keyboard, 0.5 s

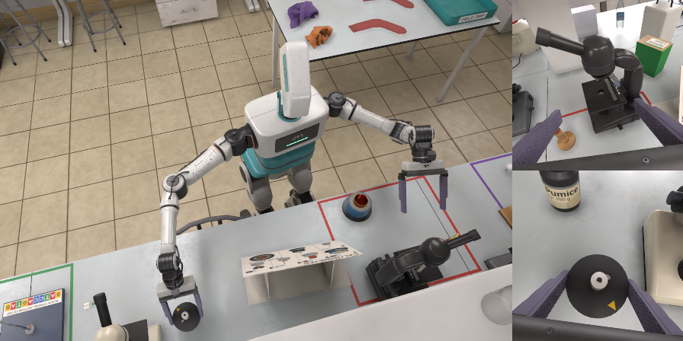R -294 1380 224, 13 84 -53, -97 0 -25, 99. L 560 1133 540, 6 63 -77, -100 0 -8, 128. Base. Camera 1449, -2 85 53, 100 3 0

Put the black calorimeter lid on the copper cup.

R> d20 r111 w29 e1 x9
